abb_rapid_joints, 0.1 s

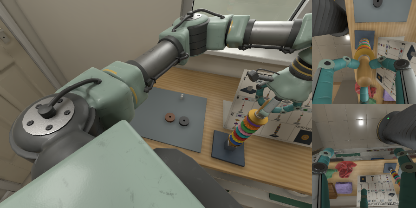R joints -13 128 21 106 -85 102 84, 385 -401 464, 0 0 -100, 0 100 0, 142, tips 0 -82 147, 71 41 147, -71 41 147. L joints 88 15 -76 91 -139 131 88, 502 28 312, -1 0 -100, 49 87 0, 23, tips 0 20 132, 17 -9 132, -17 -9 132. Torso joints 445. Base. Head 48 52. Camera 76 53 692, 40 45 -79, 74 -67 0
T_ROB_R: MoveAbsJ [-12.5,127.9,21.1,105.9,-84.8,101.8,84.0], vmax, fine, tool0;
T_ROB_R: g_MoveTo 142.1;
T_ROB_R: Set_thumb [0.0,-81.8,146.7];
T_ROB_R: Set_index [70.7,40.8,146.7];
T_ROB_R: Set_middle [-70.7,40.8,146.7];
T_ROB_L: MoveAbsJ [88.1,15.1,-75.6,90.7,-139.0,130.8,88.5], vmax, fine, tool0;
T_ROB_L: g_MoveTo 23.3;
T_ROB_L: Set_thumb [0.0,20.5,131.7];
T_ROB_L: Set_index [17.1,-9.3,131.8];
T_ROB_L: Set_middle [-16.7,-9.0,132.0];
Set_torso [444.6];
Set_base [0.0,0.0,0.0];
Set_head [48.1,52.5];

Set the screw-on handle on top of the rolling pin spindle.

T_ROB_R: MoveAbsJ [-12.6,127.9,21.1,105.9,-84.8,101.8,84.0], vmax, fine, tool0;
T_ROB_L: MoveAbsJ [87.4,15.2,-75.7,90.9,-139.4,130.3,88.8], vmax, fine, tool0;
T_ROB_L: g_MoveTo 8.0;
T_ROB_L: Set_thumb [0.0,16.6,129.4];
T_ROB_L: Set_index [10.9,-5.7,128.0];
T_ROB_L: Set_middle [-10.5,-6.0,128.7];
Set_base [0.0,-0.1,0.0];
